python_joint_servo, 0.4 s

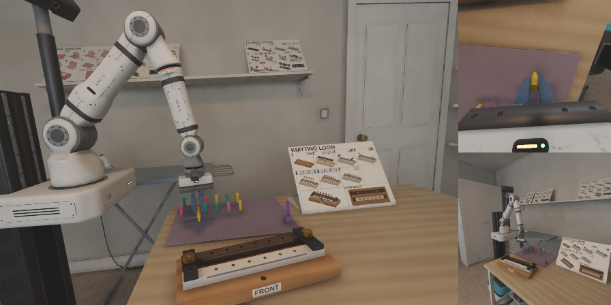R joints 1 38 131 3 11 74, 448 -2 108, 0 1 -100, -98 -22 -1, 14. Torso joints 604. Base. Camera 550 -695 406, 2 99 -15, 100 -3 -6
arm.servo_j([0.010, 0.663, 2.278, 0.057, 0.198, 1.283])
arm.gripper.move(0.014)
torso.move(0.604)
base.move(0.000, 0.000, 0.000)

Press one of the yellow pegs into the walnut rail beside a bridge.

arm.servo_j([0.262, 0.655, 2.143, -0.016, 0.335, 1.103])
arm.gripper.move(0.000)
